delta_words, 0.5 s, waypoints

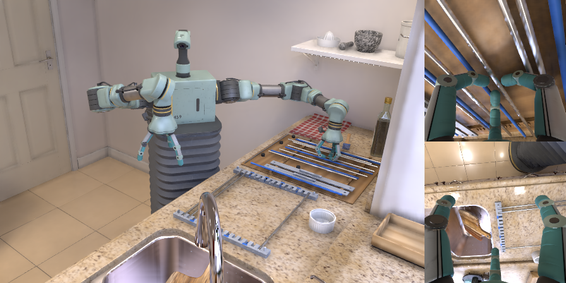R -152 637 1263, 0 100 0, 95 0 31, 142, tips 0 -82 147, 71 41 147, -71 41 147. L 560 860 1691, -8 99 -11, 60 14 79, 23, tips 0 20 133, 16 -10 132, -17 -10 132. Base. Camera 1128, 1 42 91, 100 -2 0

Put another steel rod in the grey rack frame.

R ccw 1 L right 0 close 13t500496499i493504500m507504500 B500500500
